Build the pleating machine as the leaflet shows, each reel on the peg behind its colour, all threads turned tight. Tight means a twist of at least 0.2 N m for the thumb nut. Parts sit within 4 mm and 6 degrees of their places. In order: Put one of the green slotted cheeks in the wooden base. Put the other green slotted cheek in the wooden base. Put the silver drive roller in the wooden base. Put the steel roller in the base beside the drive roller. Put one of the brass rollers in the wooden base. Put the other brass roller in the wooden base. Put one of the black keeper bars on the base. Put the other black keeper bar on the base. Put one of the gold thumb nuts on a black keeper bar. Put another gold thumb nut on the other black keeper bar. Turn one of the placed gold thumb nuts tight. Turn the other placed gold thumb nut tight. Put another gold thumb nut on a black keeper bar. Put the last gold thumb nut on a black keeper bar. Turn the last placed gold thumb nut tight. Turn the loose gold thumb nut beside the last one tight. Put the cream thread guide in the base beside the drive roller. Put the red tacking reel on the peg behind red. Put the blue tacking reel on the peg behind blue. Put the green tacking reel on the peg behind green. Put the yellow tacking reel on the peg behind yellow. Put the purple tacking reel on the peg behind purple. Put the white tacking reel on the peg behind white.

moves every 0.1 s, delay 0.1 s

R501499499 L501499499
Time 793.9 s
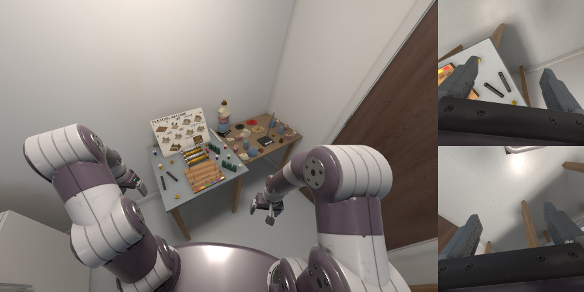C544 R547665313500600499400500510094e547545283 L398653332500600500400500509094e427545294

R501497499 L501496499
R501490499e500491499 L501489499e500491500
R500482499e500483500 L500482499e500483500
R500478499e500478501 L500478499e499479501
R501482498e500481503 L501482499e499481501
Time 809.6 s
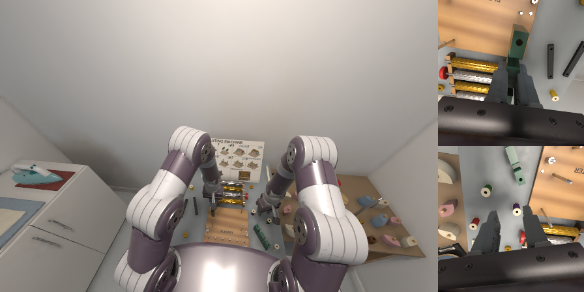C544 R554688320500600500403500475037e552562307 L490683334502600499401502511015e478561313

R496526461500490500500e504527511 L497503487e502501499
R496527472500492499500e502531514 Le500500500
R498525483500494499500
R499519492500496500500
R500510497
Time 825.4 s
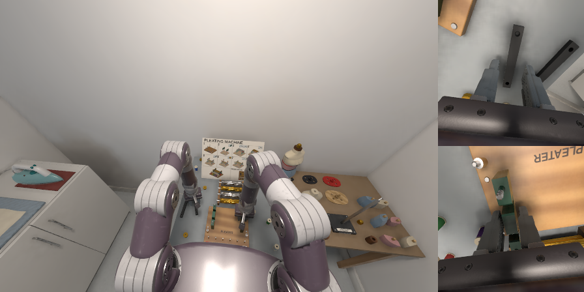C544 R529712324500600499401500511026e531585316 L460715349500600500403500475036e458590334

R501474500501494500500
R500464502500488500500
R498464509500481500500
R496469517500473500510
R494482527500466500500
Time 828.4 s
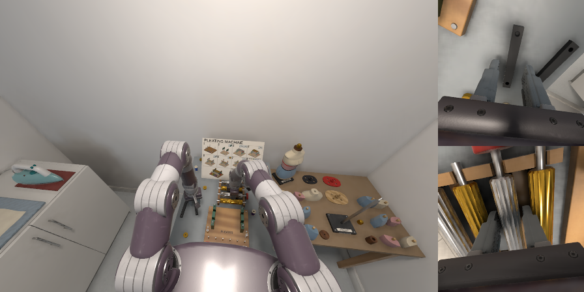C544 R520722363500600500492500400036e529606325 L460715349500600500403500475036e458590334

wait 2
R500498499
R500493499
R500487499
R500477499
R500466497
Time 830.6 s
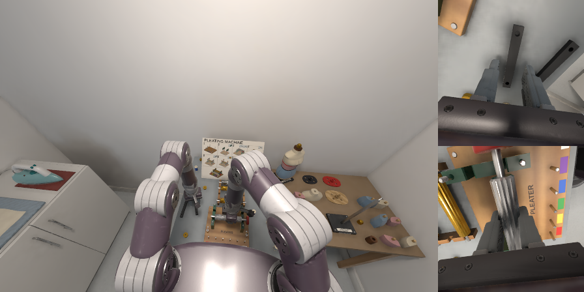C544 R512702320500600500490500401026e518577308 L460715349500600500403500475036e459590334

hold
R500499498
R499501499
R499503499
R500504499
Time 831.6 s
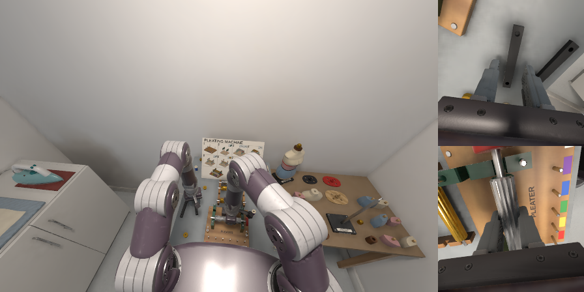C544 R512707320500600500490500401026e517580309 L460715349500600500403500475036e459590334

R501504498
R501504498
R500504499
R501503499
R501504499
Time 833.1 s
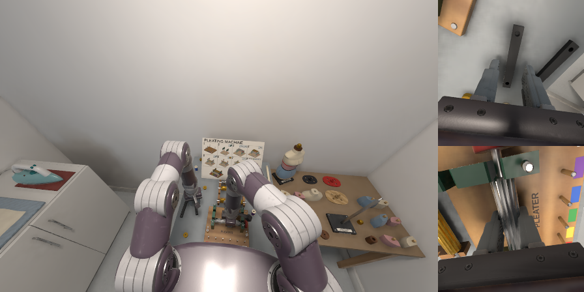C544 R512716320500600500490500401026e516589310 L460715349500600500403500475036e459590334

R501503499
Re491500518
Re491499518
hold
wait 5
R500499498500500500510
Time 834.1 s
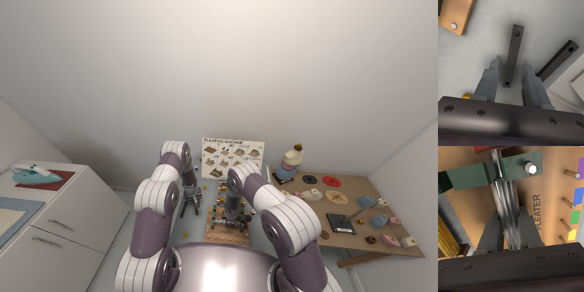C544 R512717320500600500490500401026e516591310 L460715349500600500403500475036e459590334

R500499498500500500507
hold
hold
R501496499
R501488499
R501480502
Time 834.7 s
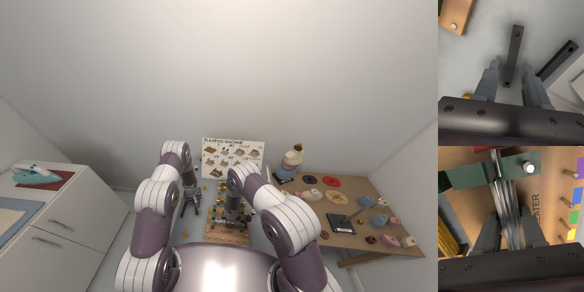C544 R512717320500600500490500401033e516590310 L460715349500600500403500475036e459590334

R502476506
R504477517
R506483534
R508489549501500500503
R510494557
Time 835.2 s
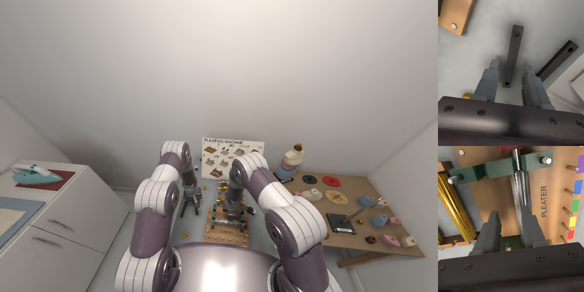C544 R513706328500600500490500401033e520581312 L460715350500600500403500475036e459590334

R511497560502500499500
R511499561503499499500
R511501561504499499500
R510503561
R509504557503500500500
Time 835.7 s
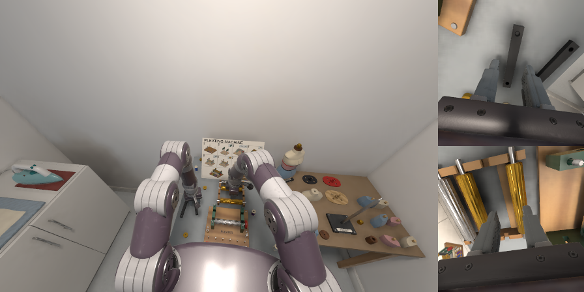C544 R519705359501600503491503400036e528589321 L460715349500600500403500475036e459590334

R509504549503500500500
R507505538503500499500
R504507525
R502506514502500500500
R501503505
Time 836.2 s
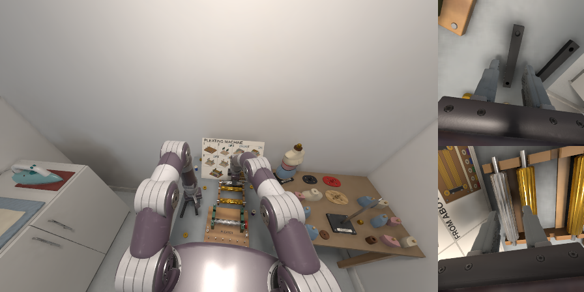C544 R522708382501600505491505401036e531605327 L460715349500600500403500475036e458590334

hold
hold
hold
R499509500
R499518501
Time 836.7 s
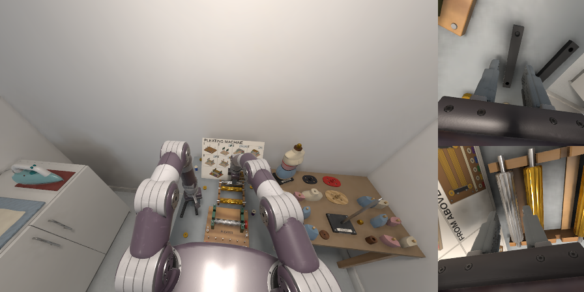C544 R522709384501600506491506401036e532607327 L460715349500600500403500475036e458590334

R499525501
R500525501
R500521500
R501512500500500500477
R501505499
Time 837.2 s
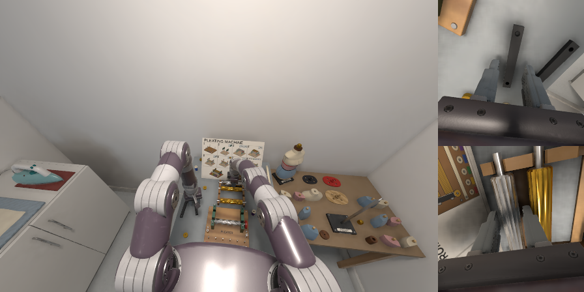C544 R522721385501600506491506401036e531620327 L460715349500600500403500475036e458590334

hold
hold
R500499499
R500494499
R500486498
R499474495
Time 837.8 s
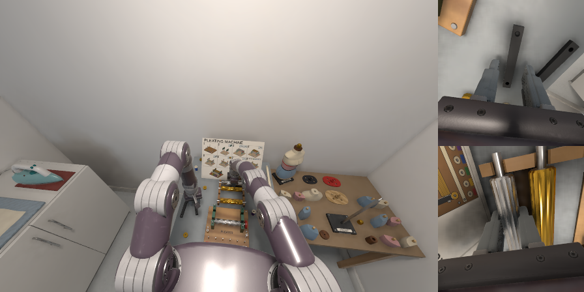C544 R522722385501600506491506401026e531622327 L460715349500600500403500475036e458590334

R498466488
R496461475499500500500
R495461460
R493466449498500501500
R491472443497501501500
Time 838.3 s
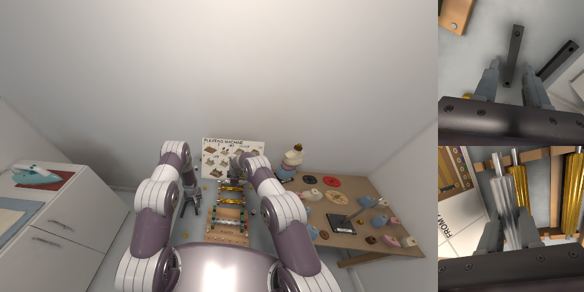C544 R520706375501600506491506401026e530598325 L460715349500600500403500475036e458590333

R491479441496501500500
R491483440
R491489440497500501500
R492495444497500501500
R494505454
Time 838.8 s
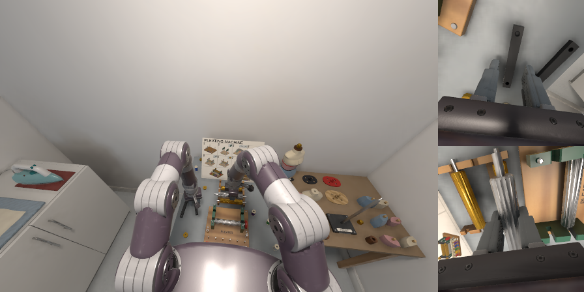C544 R516696346500600503490503401026e526577313 L460715349500600500403500475036e459590334

R495513466
R497516480499501500500
R499514490
R500508497
R500502498
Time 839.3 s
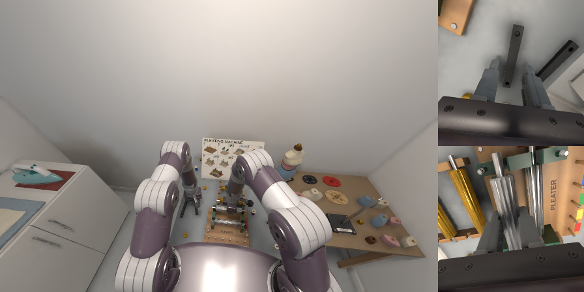C544 R513702331500600500489500401026e521578310 L460715349500600500403500475036e459590334

hold
hold
hold
R500500499499499501500
R499502498
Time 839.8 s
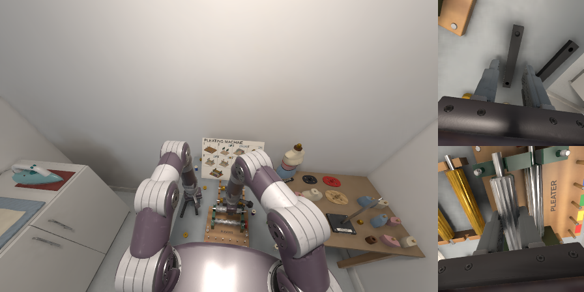C544 R513703331500600500489500401026e521579311 L460715349500600500403500475036e459590334

R500504498
R500504499
R500504499
R500503499
R501503499
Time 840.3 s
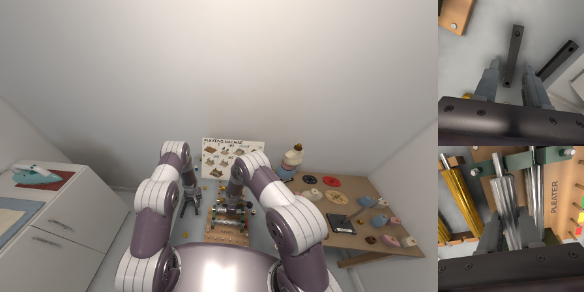C544 R513706331500600499490499400026e521582312 L460715349500600500403500475036e459590334

R501504499
R500504499
R500503499
R500503499
R501504498
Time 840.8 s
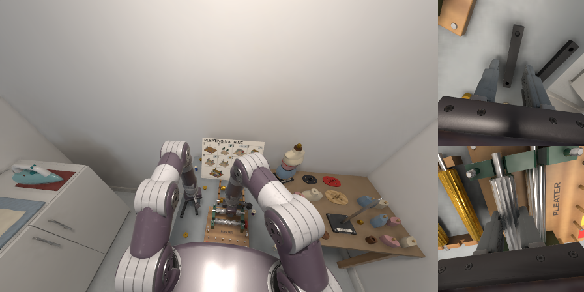C544 R513709331500600499490499400026e520584313 L460715349500600500403500475036e459590334

R501504498
R500504499
R500504499
R500503499
R501503499
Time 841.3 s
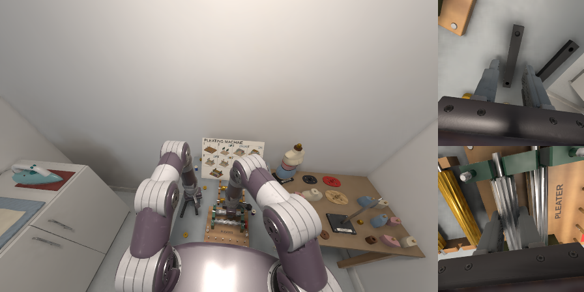C544 R513712330500600499490499401026e520587313 L460715349500600500403500475036e459590334

R501504499
R500504499
R500504499
R500503499
R500503499
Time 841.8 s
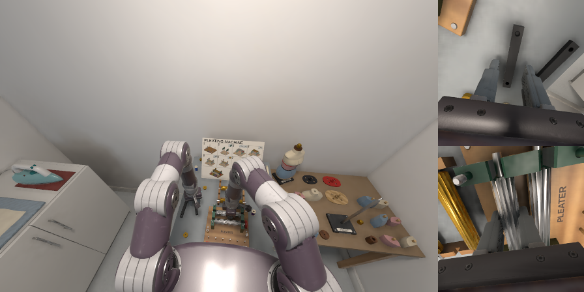C544 R513715330500600499490499401026e520590314 L460715349500600500403500475036e459590334

R500504499
R501504499
hold
hold
hold
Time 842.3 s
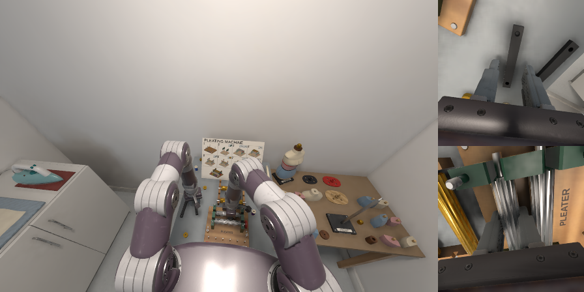C544 R513717330500600499490499400026e519592315 L460715349500600500403500475036e459590334

R500500499500500501510
R500500499500500501507
hold
hold
R500495499501500500500
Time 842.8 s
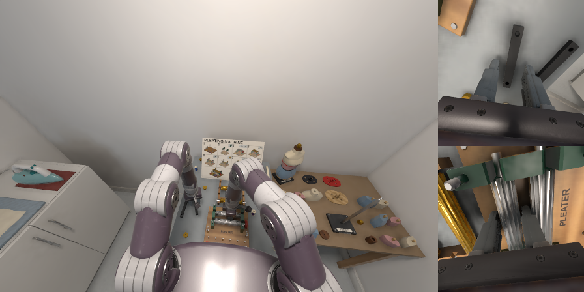C544 R513717330500600499490499400033e520592315 L460715349500600500403500475036e459590334

R500487499
R501481501
R502478505
R505480515
R510486530500499500500
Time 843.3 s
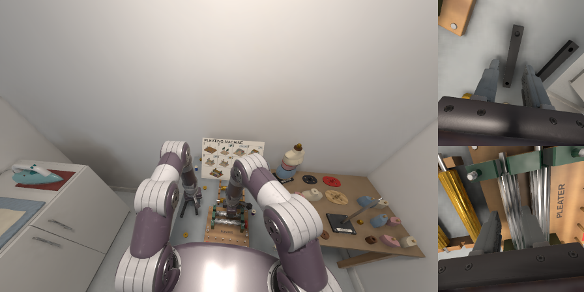C544 R514709332500600500490500400033e521586314 L460715349500600500403500475036e459590334

R512492539500499500513
R513497539
R511501533500499500500
R507506520
R503506510
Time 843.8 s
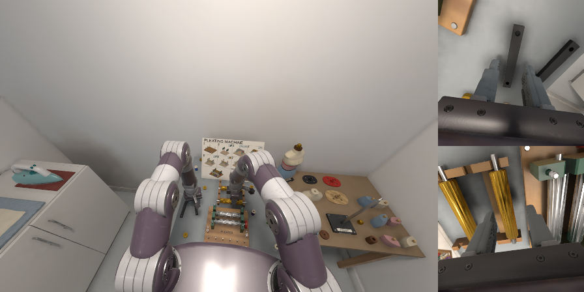C544 R519707350499600499492499400046e527587318 L460715349500600500403500475036e458590334

hold
hold
hold
hold
R501509499
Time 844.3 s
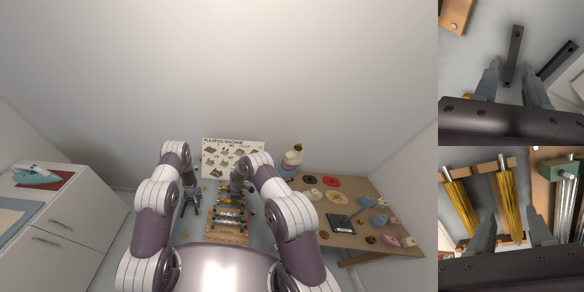C544 R519709352499600500492500400046e528590320 L460715349500600500403500475036e459590334

R501519499500500499500
R500525499
R499526500
R500521499501500500500
R500512498
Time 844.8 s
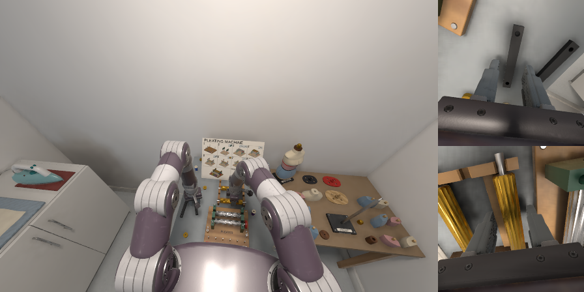C544 R519720352500600499492499400046e527599322 L460715349500600500403500475036e459590334

R500505498
hold
hold
R501499499500500500467
hold
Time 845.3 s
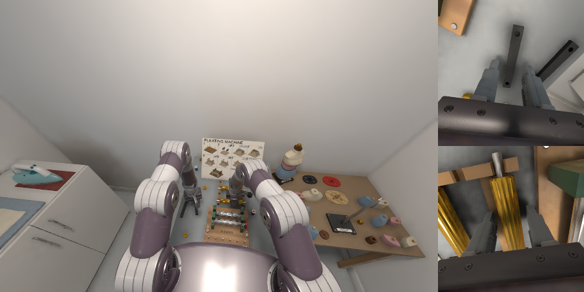C544 R519722352500600500492500400046e527602322 L460715349500600500403500475036e459590334

hold
hold
R500498499
R500492499
R500485499
R500474499
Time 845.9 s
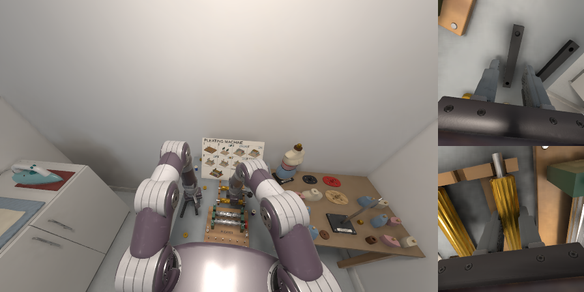C544 R519721352501600500492500400026e527601322 L460715349500600500403500475036e458590334

R500464496
R498453491500501500500
R497449484
R495457474
R492469463
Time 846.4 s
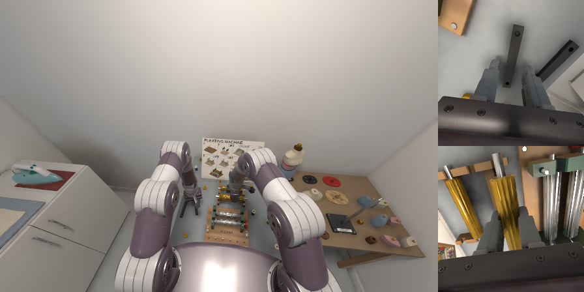C544 R518700347501600501491501400026e527583317 L460715349500600500403500475036e458590334

R490485453500501500500
R489498447
R491510452
R493516462
R495517476499500501500
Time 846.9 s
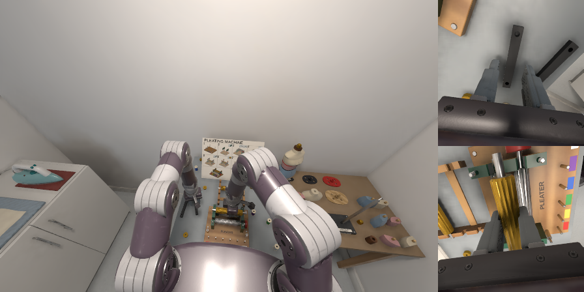C544 R513698325501600501490501400026e521573307 L460715349500600500403500475036e459590334

R498514488
R500508495
hold
hold
hold
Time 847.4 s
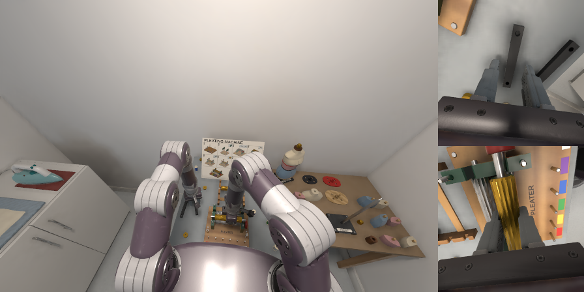C544 R512703320500600500490500400026e518577306 L460715349500600500403500475036e459590334

hold
hold
R500501499500501500500
R499503499
R499503499
R500503500
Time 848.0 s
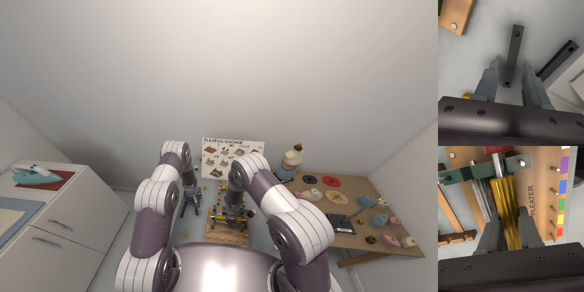C544 R512704320500600500489500401026e518578307 L460715349500600500403500475036e459590334

R501503499
R501504499
R500503499
R500503499
R500503499
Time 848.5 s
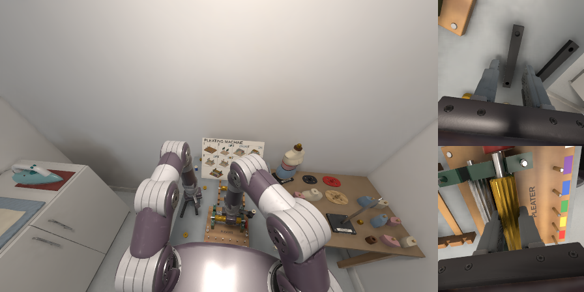C544 R512707320500600500489500401026e518581308 L460715349500600500403500475036e459590334

R501504498
R501504498
R501504499
R500503500
R500503499
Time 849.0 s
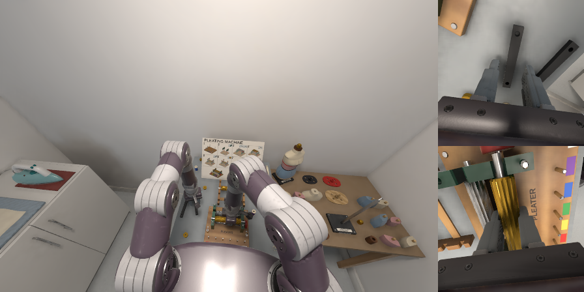C544 R512709320500600500490500401026e517583309 L460715349500600500403500475036e459590334

hold
hold
hold
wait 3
R501499499
hold
